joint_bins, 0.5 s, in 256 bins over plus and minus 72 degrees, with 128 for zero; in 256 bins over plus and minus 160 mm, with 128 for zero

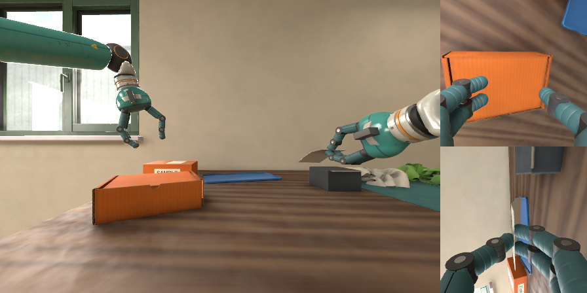R joints 47 97 -27 136 9 -51 -89, 577 -305 150, 96 7 -28, -28 -2 -96, 0, tips 0 -7 145, 12 7 146, -12 6 146. L joints 113 69 -60 78 -76 89 -30, 623 216 183, 14 -30 -94, 35 -88 33, 60, tips 0 39 146, 12 -38 146, -12 -38 147. Torso joints 364. Base. Head 0 0. Camera 182 0 159, 100 0 0, 0 -100 0

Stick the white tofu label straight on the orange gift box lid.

159 91 109 134 132 95 103 0 128 128 128 128 128 128 128 128 128 128 128 128 128 128 128 128 120 128 128 128 128 128 128 128 128 128 128 128 128 128 128 128
